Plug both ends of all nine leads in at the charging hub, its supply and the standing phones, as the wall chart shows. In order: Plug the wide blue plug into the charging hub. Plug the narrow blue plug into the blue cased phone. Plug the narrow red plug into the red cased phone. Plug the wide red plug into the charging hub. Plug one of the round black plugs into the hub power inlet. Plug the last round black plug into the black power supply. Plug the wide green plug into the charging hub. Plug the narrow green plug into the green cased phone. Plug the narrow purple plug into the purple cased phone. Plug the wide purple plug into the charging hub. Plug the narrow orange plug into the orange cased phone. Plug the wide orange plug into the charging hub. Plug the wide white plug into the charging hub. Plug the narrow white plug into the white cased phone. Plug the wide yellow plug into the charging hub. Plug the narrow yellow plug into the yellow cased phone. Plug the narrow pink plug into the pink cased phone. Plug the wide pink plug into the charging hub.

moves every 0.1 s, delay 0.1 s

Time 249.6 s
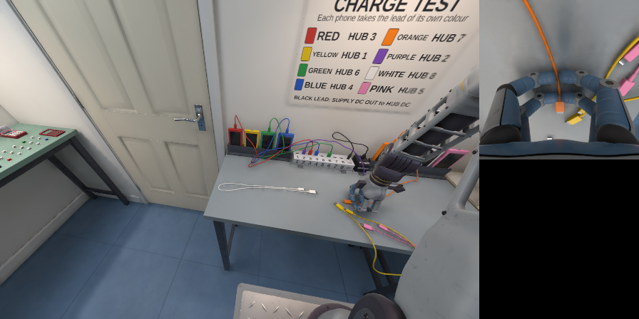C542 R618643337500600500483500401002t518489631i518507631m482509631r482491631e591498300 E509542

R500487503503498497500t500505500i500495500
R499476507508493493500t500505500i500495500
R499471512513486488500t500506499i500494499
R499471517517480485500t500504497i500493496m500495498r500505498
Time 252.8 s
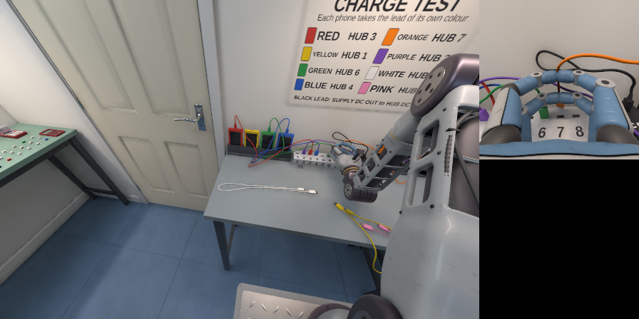C542 R618615397517494598598504483000t518492633i518505632m482505629r482495629e598526321 E509542

hold
R500497500
R500494500
R500491500
R500489500499500500500
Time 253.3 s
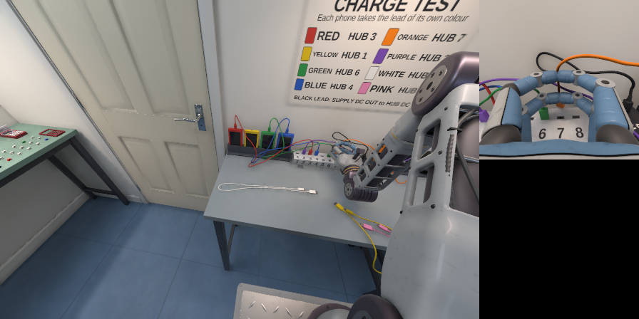C542 R618614397517494598598504483000t518492633i518505632m482505629r482495629e597525320 E509542

R500488498495501503500
R501490494491502508500
R502491488485505514500
R503491483481508519500
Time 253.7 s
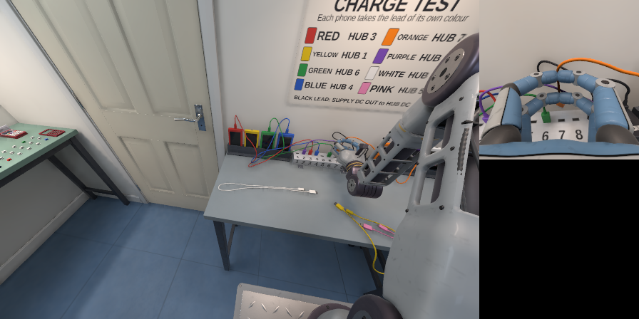C542 R618610396519501598598508481000t518492633i518505632m482505629r482495629e595518316 E509542

R504492477479511521500
R505497474479513521500i500475480
R507501472480514521500
R507505471481515521500
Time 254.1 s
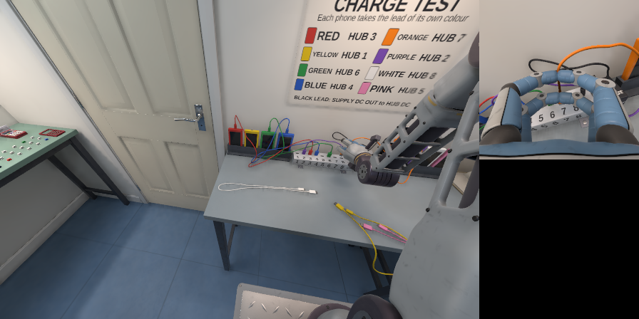C542 R620609388527533591589527464000t518492633i518505632m482505629r482495629e587499304 E509542

R509510469482517521500
R508514469482518521500
R509518470482519521500
R508520471482519520500
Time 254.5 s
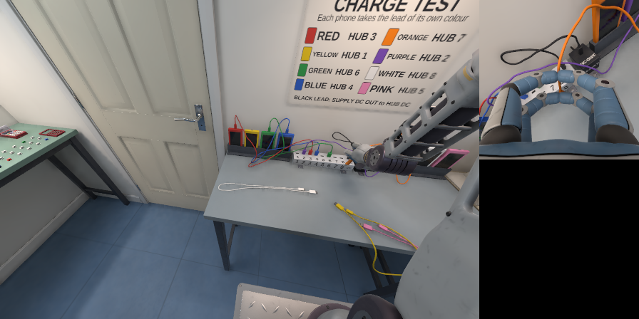C542 R624614373531565569565539434000t518492632i518505633m482505629r482495629e582489293 E509542

R508522472483520519500
R508524473483520519500
R508526476483521519500
R507526478482521518500
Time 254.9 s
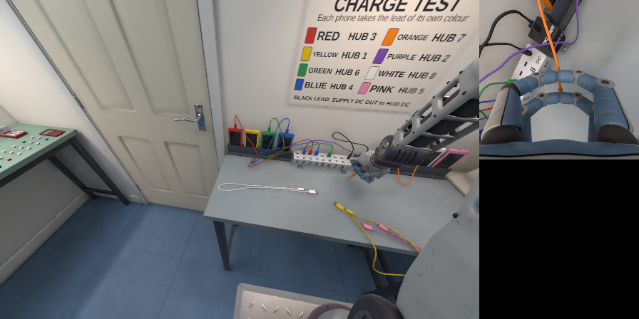C542 R627623363527584546537535414000t518492632i518505633m482505629r482495629e583489292 E509542

R506525481483521518500
R506524483483521517500
R504521488484519515500
R502517492486517513500
